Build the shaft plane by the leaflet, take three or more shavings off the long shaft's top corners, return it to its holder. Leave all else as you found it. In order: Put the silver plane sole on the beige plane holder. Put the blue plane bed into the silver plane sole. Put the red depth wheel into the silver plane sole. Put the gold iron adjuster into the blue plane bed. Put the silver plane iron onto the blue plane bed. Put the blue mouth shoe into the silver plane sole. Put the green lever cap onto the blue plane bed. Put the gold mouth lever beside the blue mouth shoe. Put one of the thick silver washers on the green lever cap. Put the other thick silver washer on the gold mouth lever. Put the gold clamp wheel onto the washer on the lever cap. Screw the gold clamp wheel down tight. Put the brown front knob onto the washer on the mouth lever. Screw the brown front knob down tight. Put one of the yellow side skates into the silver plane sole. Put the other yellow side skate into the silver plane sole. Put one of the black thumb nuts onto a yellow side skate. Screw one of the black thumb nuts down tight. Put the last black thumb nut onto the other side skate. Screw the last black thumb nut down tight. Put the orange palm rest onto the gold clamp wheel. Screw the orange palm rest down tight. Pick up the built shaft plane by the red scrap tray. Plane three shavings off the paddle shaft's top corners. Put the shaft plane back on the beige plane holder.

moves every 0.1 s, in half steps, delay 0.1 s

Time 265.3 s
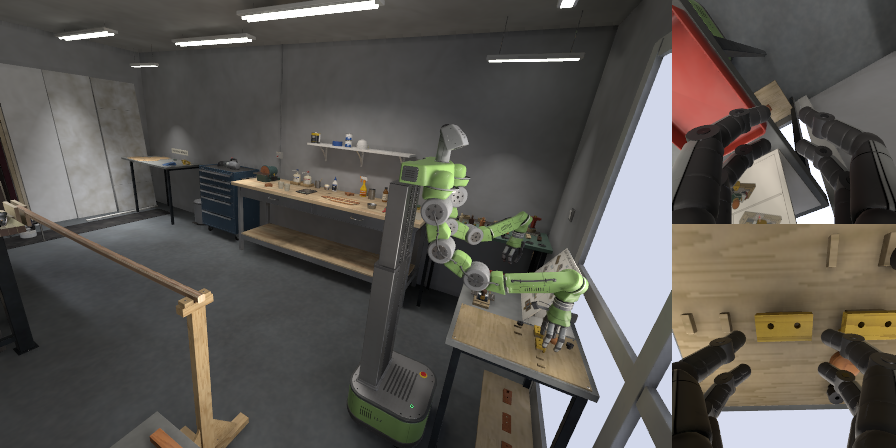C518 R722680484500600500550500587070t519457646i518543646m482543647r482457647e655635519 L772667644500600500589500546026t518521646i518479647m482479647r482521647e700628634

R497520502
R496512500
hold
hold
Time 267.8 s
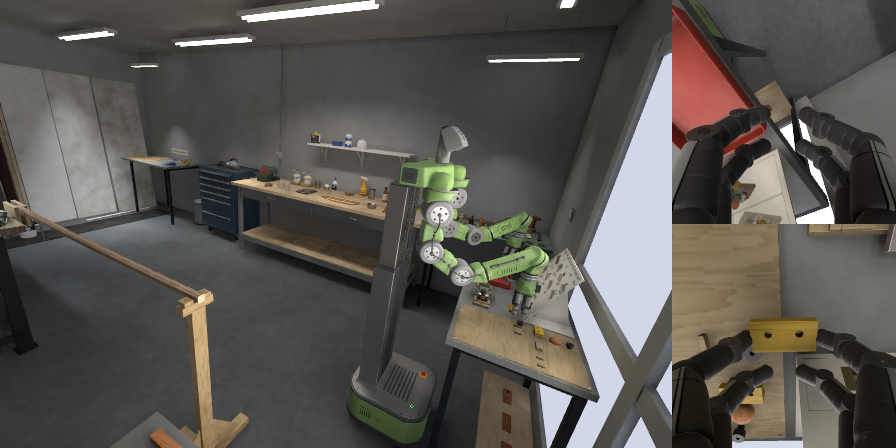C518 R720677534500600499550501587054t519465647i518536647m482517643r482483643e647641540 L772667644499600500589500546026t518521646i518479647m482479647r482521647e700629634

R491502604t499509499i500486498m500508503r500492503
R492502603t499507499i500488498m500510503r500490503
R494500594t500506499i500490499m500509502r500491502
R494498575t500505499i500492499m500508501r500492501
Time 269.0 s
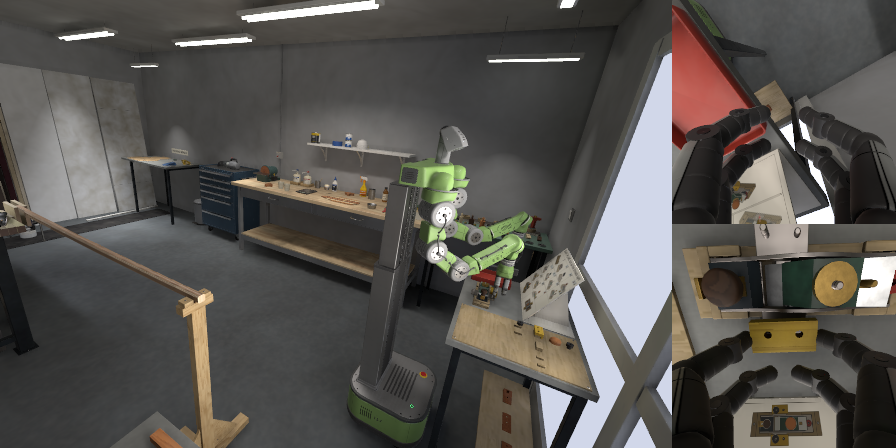C518 R718678569500600500550500587054t518465646i518535646m482514642r482485642e647642552 L772667644500600500589500546026t518521646i518479647m482479647r482521647e700629634

R501512497497502499500t500506499i499491499m500511502r500489502
R501514497t500506499i499492499m500508501r500492501
R499514498t500507499i499490499m500503501r500497501
R497520499t500511498i499484497m500495499r500505499
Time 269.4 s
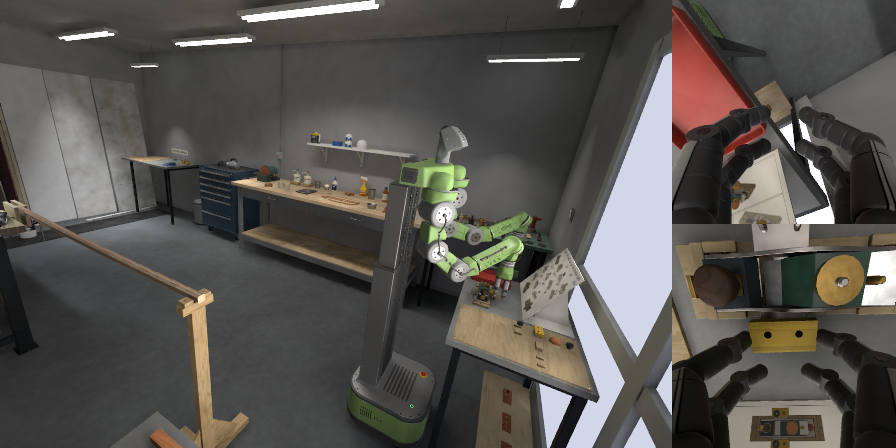C518 R718680569500600498551501586056t518464647i518536647m482526645r482474645e648644552 L772667644500600500589500546026t518521646i518479647m482479647r482521647e700629634

R497524499t500516497i499477495m500487497r500513497
R497516499t500517496i499475494m500486496r500514496
Rt500516497i499477495m500492498r500508498
Rt500513498i499482497m500502501r500498501
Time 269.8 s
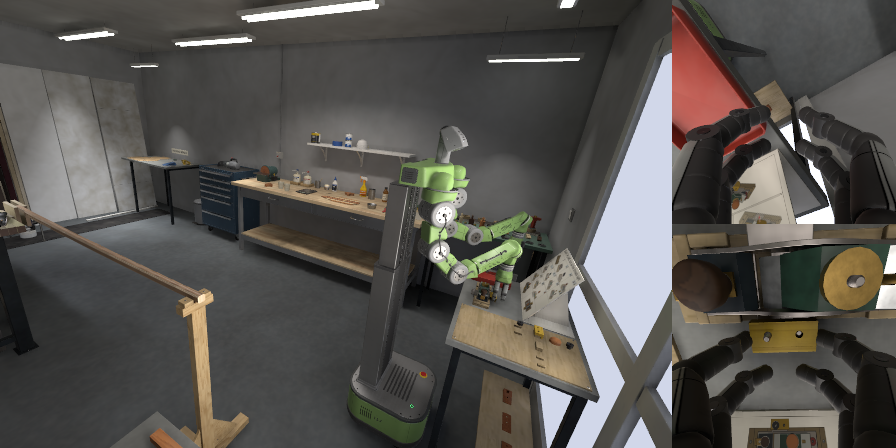C518 R719684569500600498551501586054t518465647i518535647m482517643r482483643e647646552 L772667644500600500589500546026t518521646i518479647m482479647r482521647e700629634

Rt500510498i499486497m500508502r500492502
Rt500506499i499491499m500507502r500493502
Rt500502500i500497500m500499500r500501500
Rt500499500i500500501m500495498r500505498
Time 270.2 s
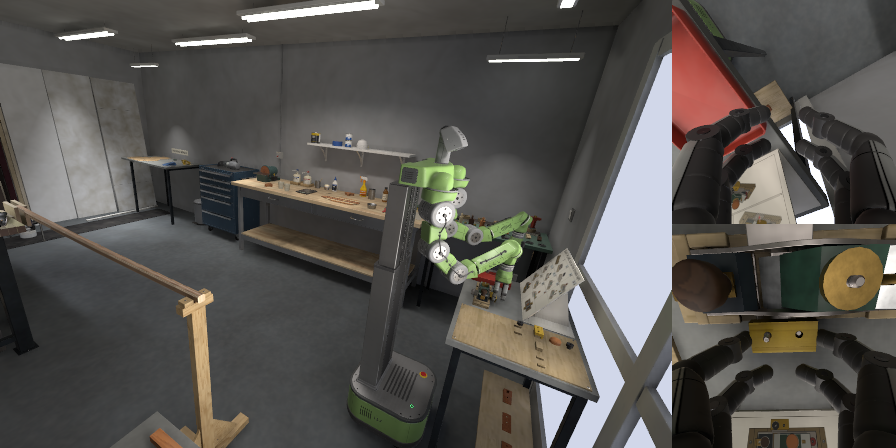C518 R718684569500600499551501586055t518465647i518536646m482520644r482480644e647646552 L772667644500600500589500546026t518521646i518479647m482479647r482521647e700629634

Ri500501500m500495498r500505498
Rt500499500i500501500m500499499r500501499
Rt500498500i500502500m500502500r500498500
Rt500494500i500505500m500508501r500492501
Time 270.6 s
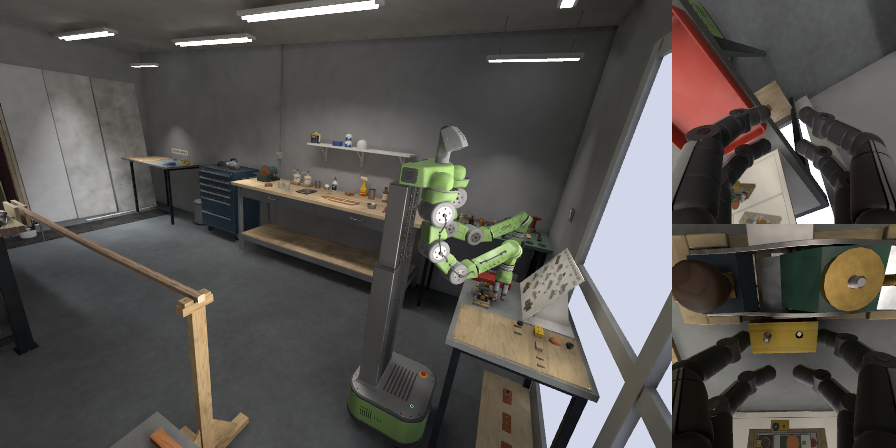C518 R718685569500600499551501586059t518463647i518538647m482516643r482484643e647646552 L772667644500600500589500546026t518521646i518479647m482479647r482521647e700629634

Rt500490500i500510500m500521503r500479503
Rt500493499i500507499m500522503r500478503
Rt500498500i500503500m500518503r500482503
Rt500503500i500498500m500510501r500490501
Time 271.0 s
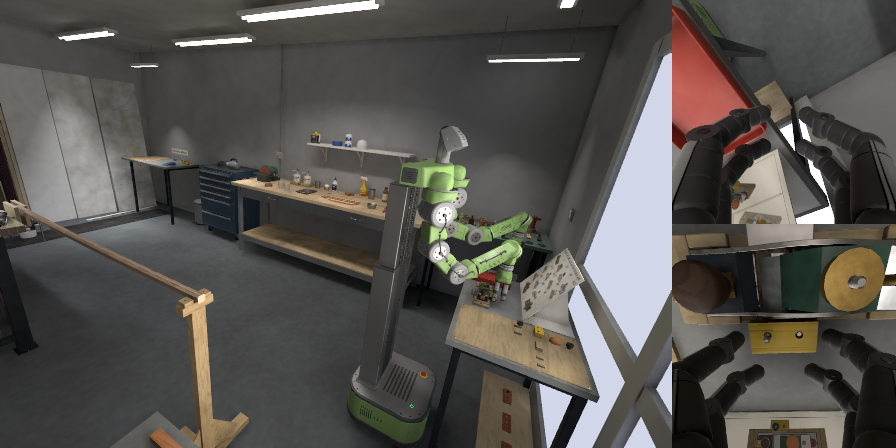C518 R718685569500600498551501586075t518454647i518545647m482532645r482468646e647646552 L772667644500600500589500546026t518521646i518479647m482479647r482521647e700629634

Rt500503500
Ri500498500
hold
Rm500501500r500499500
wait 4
R497498499
R496494498
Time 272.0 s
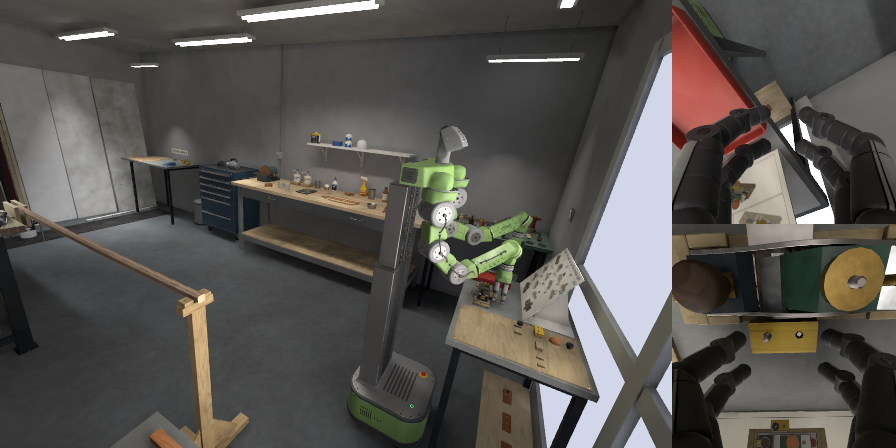C518 R718685569500600498551501586070t518457646i518543647m482542646r482457647e647646552 L772667644500600500589500546026t518521646i518479647m482479647r482521647e700629634

R495474496
R490456487
R472464456
R456484426
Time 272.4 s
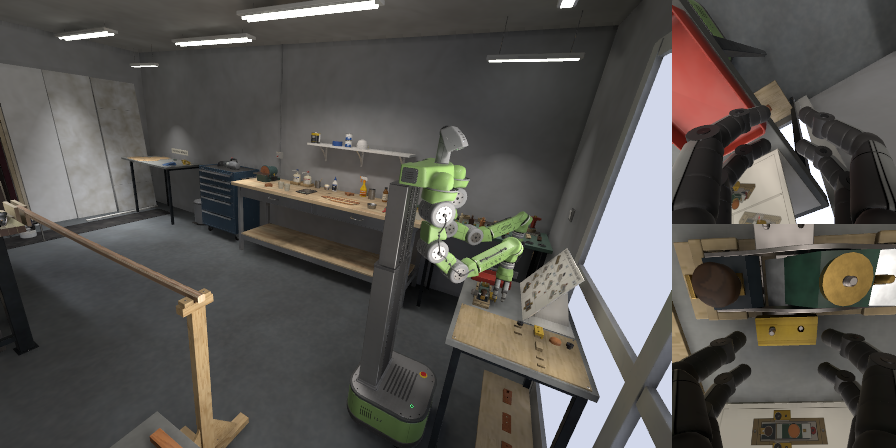C518 R718680567500600499551501586070t518457646i518543647m482542646r482457647e647644551 L773668644499600500589501546026t518521646i518479647m482479647r482521647e700629634

R449496411
R447500408
R450500409
R456500408
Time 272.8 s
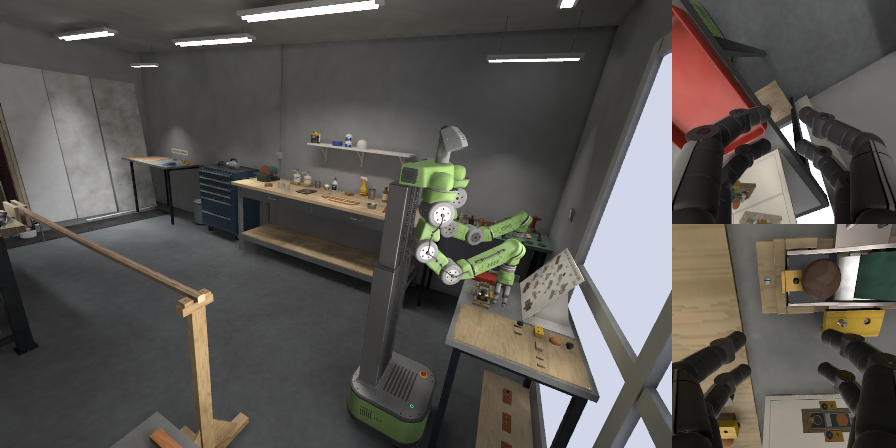C518 R708678550501600499551500586070t518457646i518543647m482542646r482457647e636644545 L772667644499600500589501546026t518521646i518479647m482479647r482521647e700629634

R473502405
R493502403501498502500
R523502406
R552500417
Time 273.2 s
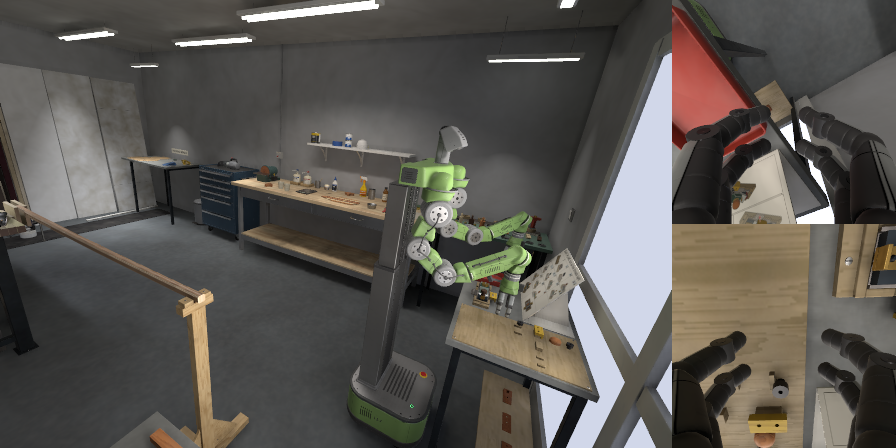C518 R702678529500600500550500587070t518457646i518543647m482542646r482457647e631643540 L772667644499600500589501546026t518521646i518479647m482479647r482521647e700629634

R572500433
R584500445
R587498450
R584496454
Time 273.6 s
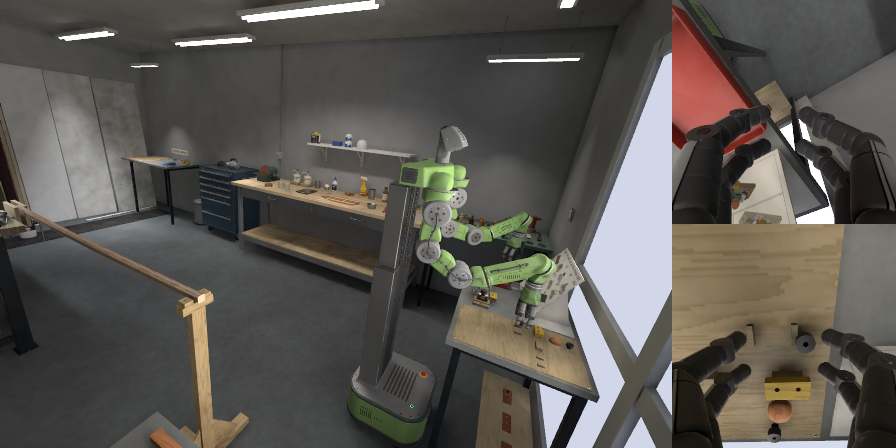C518 R717678514499600500550500587070t518457646i518543647m482542646r482457647e647640533 L773667644500600500589500546026t518521646i518479647m482479647r482521647e700629634

R570496465
R550496474
R524498486
R507498496
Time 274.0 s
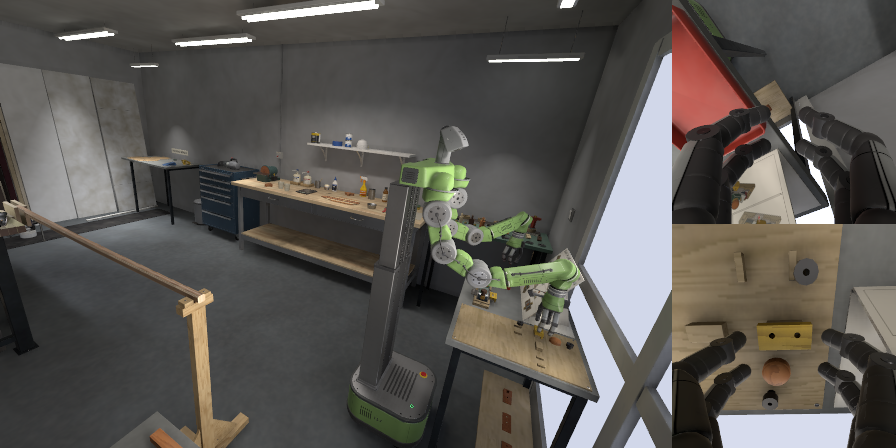C518 R733678505499600500550501587070t518457646i518543647m482542646r482457647e661635527 L773668644500600500589500546026t518521646i518479647m482479647r482521647e700629634

hold
hold
hold
hold
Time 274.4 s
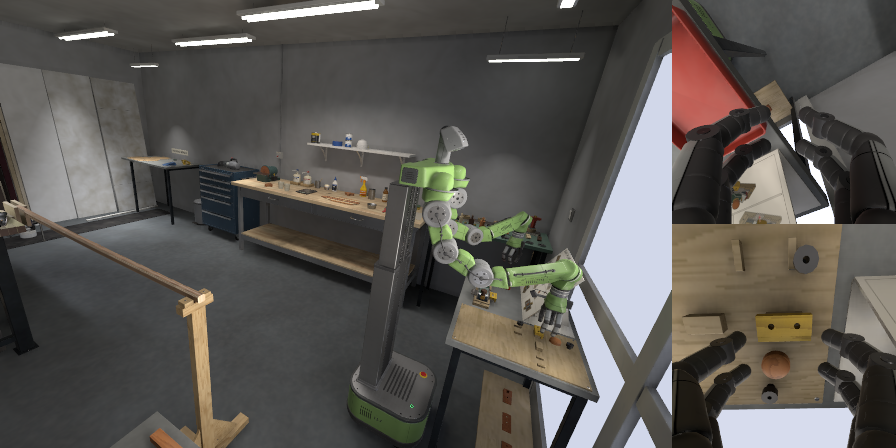C518 R734678505500600500550500587070t518457646i518543647m482542646r482457647e662634527 L772667644500600500589500546026t518521646i518479647m482479647r482521647e700629634

R498514501e502516499
R499528498
R499530498
R497520499
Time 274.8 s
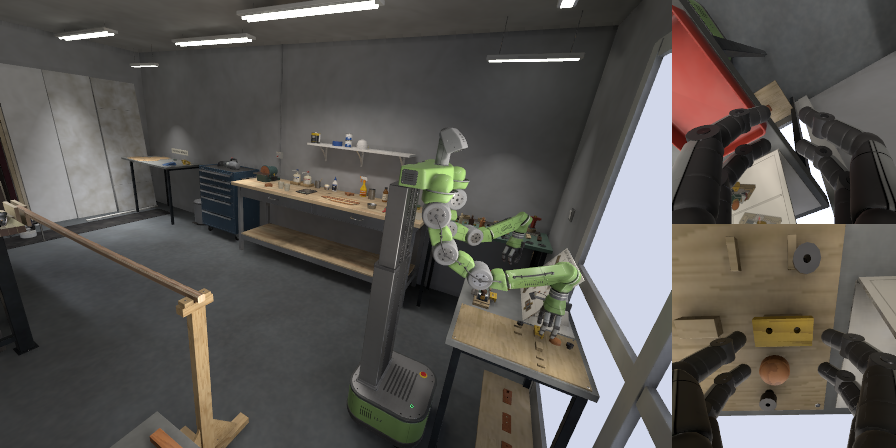C518 R734682505500600500550500587070t518457646i518543647m482542646r482457647e662637527 L772668644499600500589501546026t518521646i518479647m482479647r482521647e700629634

R496512500
hold
hold
hold
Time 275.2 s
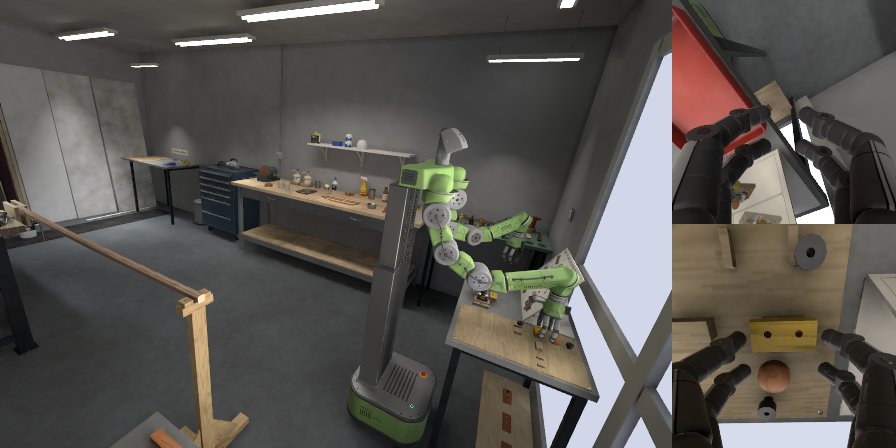C518 R734685505500600500550500587070t518457646i518543647m482542646r482457647e662638527 L772667644500600500589500546026t518521646i518479647m482479647r482521647e700629634

hold
Rt500506500i500495500m500494500r500506500
Rt500511500i500489500m500489500r500511500
Rt500503500i500496500m500496500r500504500
Rt500507499i500489498m500489498r500511498
Rt500511498i500482497m500484497r500516497
